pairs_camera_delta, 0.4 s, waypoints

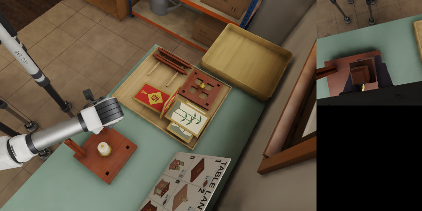R -221 55 783, -39 18 91, 57 -73 38, 22. Base. Camera 875, 4 -45 -89

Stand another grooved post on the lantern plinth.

position x=+0 y=+2 z=+5 rotation rx=+0.0 ry=+0.1 rz=-0.1 grip=+11 | base forward=+0 left=+0 turn_left=+0.0
